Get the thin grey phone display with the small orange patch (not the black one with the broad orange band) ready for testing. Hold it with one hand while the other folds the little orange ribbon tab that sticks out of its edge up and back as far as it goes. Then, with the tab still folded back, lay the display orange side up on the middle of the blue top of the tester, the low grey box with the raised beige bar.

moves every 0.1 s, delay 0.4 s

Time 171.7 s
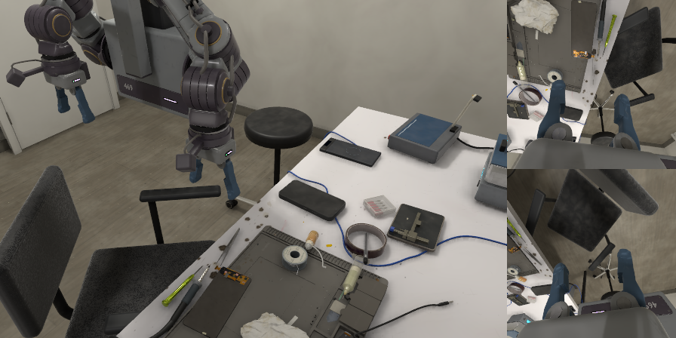C535 R406590430500600500418500557072e383526485 L482603383500600500418500557072e459523435

hold
B500500502
B501499507
B503498514
B505497521
B506496528
B507495535
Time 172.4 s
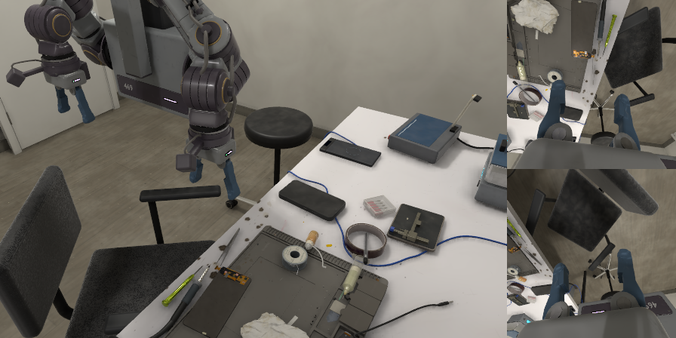C535 R406590430500600500418500557072e383526485 L482603384500600500418500557072e459523435

B508494542
B510493548
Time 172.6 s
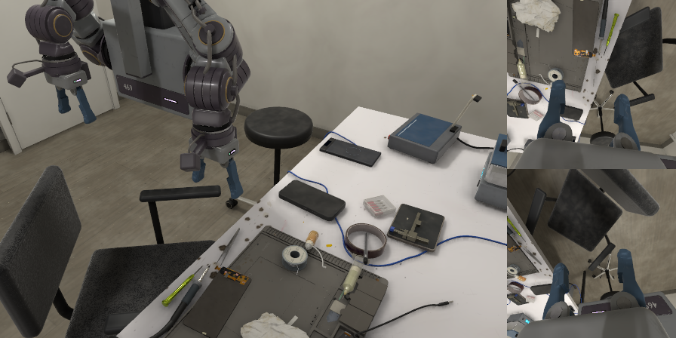C535 R407590430500600500417500556072e382526484 L484603384500600500417500556072e460523435

B512492554
B513492560
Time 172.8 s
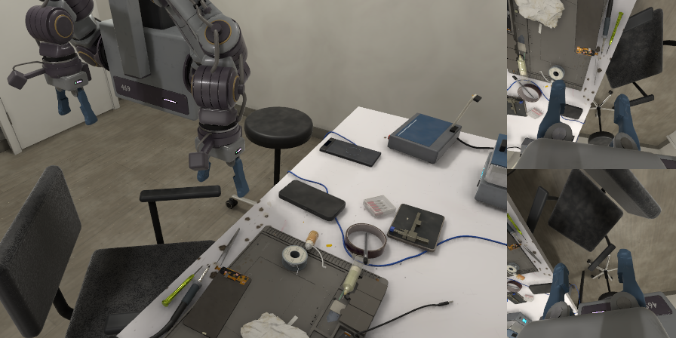C535 R408590427500600500415500553072e382526481 L486603385500600500415500552072e461523435

B513491565
B514491570
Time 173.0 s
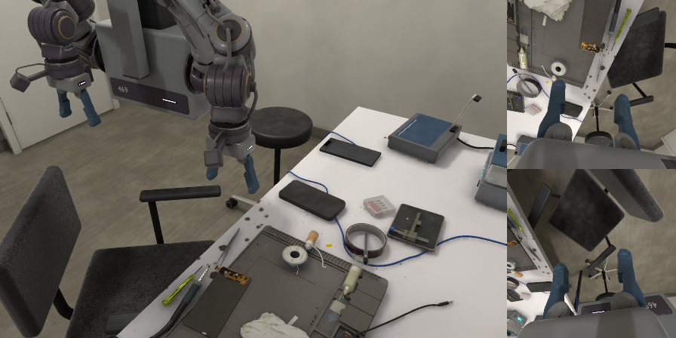C535 R410590425500600500412500548072e381526477 L491603387500600500412500547072e462523436

B516490574
B517489578
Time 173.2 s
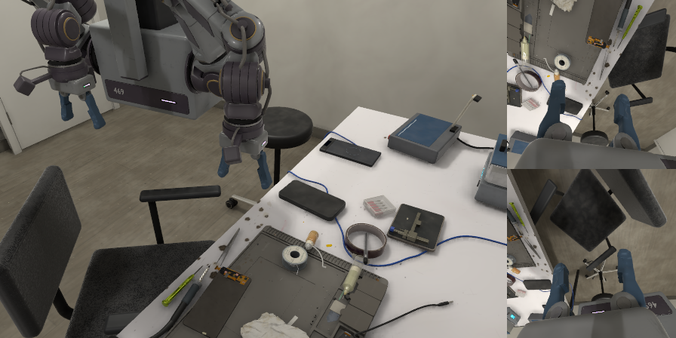C535 R414590421500600500408500539072e380526468 L498603391500600500408500539072e466523437

B517489581
B518489584
